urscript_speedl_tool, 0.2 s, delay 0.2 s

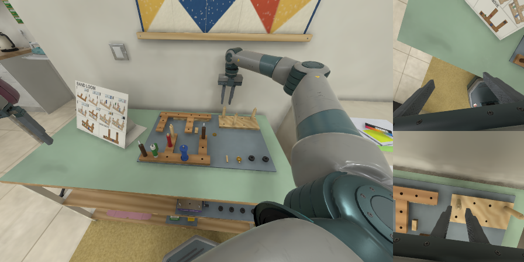R 186 437 728, -1 100 0, 100 1 -8, 36. L -568 332 271, 0 100 0, 88 0 47, 128. Base. Head -28 43. Camera 584, 0 69 73, 100 0 0

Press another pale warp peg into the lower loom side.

speedl(in_tool([0.000, -0.005, 0.000, 0.00, 0.00, 0.00]), a=5) # right
rq_move(184) # right
speedl(in_tool([0.000, 0.000, 0.000, 0.00, 0.00, 0.00]), a=5) # left
rq_move(0) # left
set_base([0.000, 0.000, 0.00])
set_head([0.00, 0.00])
